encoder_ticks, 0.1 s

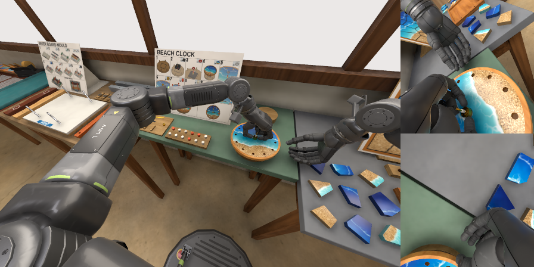R joints 86 48 -74 96 -87 82 -40, 538 -148 831, 6 83 -56, -4 -55 -83, 21, tips 15 29 124, 21 65 126, 4 65 126, -12 65 122, -27 67 109. L joints 96 23 -88 82 105 -58 -33, 537 -19 824, 0 1 -100, -7 100 1, 9, tips 17 -30 106, 18 -64 108, 6 -44 72, -10 -41 64, -22 -41 56. Torso joints 175. Base. Camera 160 32 1253, 59 29 -75, 37 -93 -7
3029,2590,1209,3135,1063,2979,1596,21,15,29,124,21,65,126,4,65,126,-12,65,122,-27,67,109,3141,2308,1045,2977,3244,1389,1672,9,17,-30,106,18,-64,108,6,-44,72,-10,-41,64,-22,-41,56,175,0,0,2048

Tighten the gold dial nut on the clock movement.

3027,2589,1209,3132,1063,2978,1594,21,15,29,124,21,65,126,4,65,126,-12,65,122,-27,67,109,3198,2343,957,3093,3069,1506,2065,9,18,-30,106,18,-64,108,6,-44,74,-10,-41,65,-21,-40,57,176,0,0,2048
